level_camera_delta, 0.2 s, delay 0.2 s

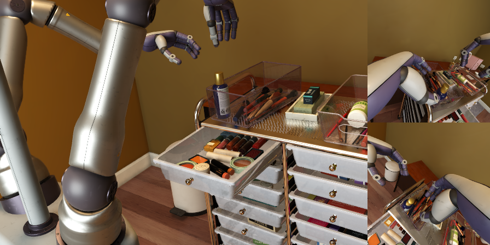R 65 283 1233, 0 100 -1, 40 1 92, 45, tips 17 21 137, 25 82 138, 6 83 138, -15 84 134. L -38 345 1339, 65 54 -53, -70 15 -70, 71, tips 17 -8 137, 26 -95 138, 5 -96 138, -16 -97 134. Camera 550, -6 39 92, 99 14 0

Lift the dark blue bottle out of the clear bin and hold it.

R495529529500491500501t500500500i500500500m500500500r500500500 L495502496488503493501t500500500i500501500m500500501r500500500
